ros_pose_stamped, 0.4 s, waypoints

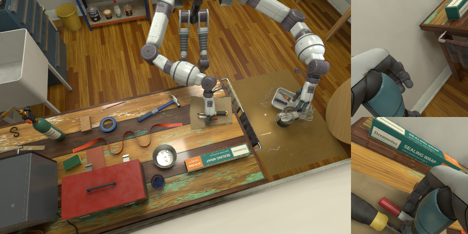R 877 -12 27, 3 -1 -100, 100 -8 3, 18, tips 21 37 153, 30 76 154, 6 74 155. L 868 552 121, 2 -1 -100, -98 21 -2, 50, tips 21 -23 153, 30 -93 154, 6 -93 155. Base. Camera 1440 -278 1192, -44 3 -90, 7 100 0
right_pose: {position: {x: 0.8774, y: -0.0123, z: 0.0274}, orientation: {x: 0.734, y: 0.679, z: 0.009, w: 0.014}}
right_gripper: {position: 0.0176}
right_thumb: {thumb_x: 0.0212, thumb_y: 0.0368, thumb_z: 0.1534}
right_index: {index_x: 0.0301, index_y: 0.0756, index_z: 0.1540}
right_middle: {middle_x: 0.0058, middle_y: 0.0740, middle_z: 0.1547}
left_pose: {position: {x: 0.8678, y: 0.5518, z: 0.1211}, orientation: {x: -0.630, y: 0.776, z: -0.008, w: 0.006}}
left_gripper: {position: 0.0502}
left_thumb: {thumb_x: 0.0211, thumb_y: -0.0226, thumb_z: 0.1529}
left_index: {index_x: 0.0295, index_y: -0.0931, index_z: 0.1544}
left_middle: {middle_x: 0.0060, middle_y: -0.0933, middle_z: 0.1546}
base: {forward: 0.0000, left: 0.0000, turn_left: 0.000}

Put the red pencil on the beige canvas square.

right_pose: {position: {x: 0.8770, y: -0.0123, z: 0.0280}, orientation: {x: 0.731, y: 0.682, z: 0.009, w: 0.014}}
right_gripper: {position: 0.0258}
right_thumb: {thumb_x: 0.0213, thumb_y: 0.0342, thumb_z: 0.1533}
right_index: {index_x: 0.0301, index_y: 0.0808, index_z: 0.1540}
right_middle: {middle_x: 0.0058, middle_y: 0.0806, middle_z: 0.1548}
left_pose: {position: {x: 0.8680, y: 0.5518, z: 0.1208}, orientation: {x: -0.630, y: 0.776, z: -0.008, w: 0.006}}
left_thumb: {thumb_x: 0.0214, thumb_y: -0.0223, thumb_z: 0.1529}
left_index: {index_x: 0.0295, index_y: -0.0926, index_z: 0.1543}
left_middle: {middle_x: 0.0060, middle_y: -0.0926, middle_z: 0.1545}
base: {forward: -0.0002, left: -0.0007, turn_left: -0.001}
